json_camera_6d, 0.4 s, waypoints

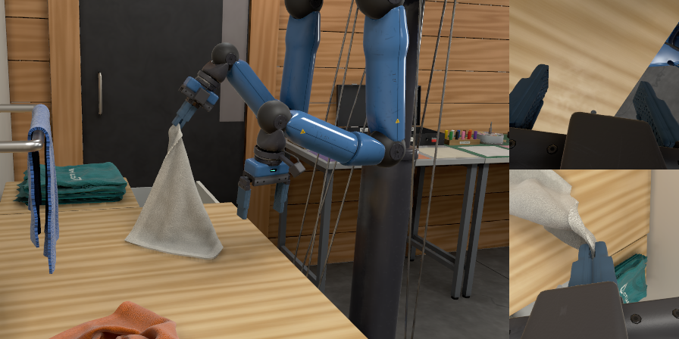R -209 -128 1598, -58 82 3, -75 -52 -40, 5. L 14 93 1355, -13 93 35, 82 -10 57, 94. Base. Camera 1384, 4 -97 -23
{"right": {"position": [-0.209, -0.128, 1.598], "rotation": [0.309, 0.252, -0.917, -0.755, -0.522, -0.398], "gripper": 0.005}, "left": {"position": [0.014, 0.093, 1.355], "rotation": [-0.562, -0.358, 0.746, 0.817, -0.101, 0.567], "gripper": 0.094}, "base": [0.000, 0.000, 0.000]}

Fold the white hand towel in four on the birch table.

{"right": {"position": [-0.208, -0.128, 1.597], "rotation": [0.309, 0.252, -0.917, -0.753, -0.524, -0.398], "gripper": 0.000}, "left": {"position": [0.015, 0.092, 1.355], "rotation": [-0.562, -0.358, 0.746, 0.817, -0.100, 0.568], "gripper": 0.093}, "base": [0.000, 0.000, 0.000]}
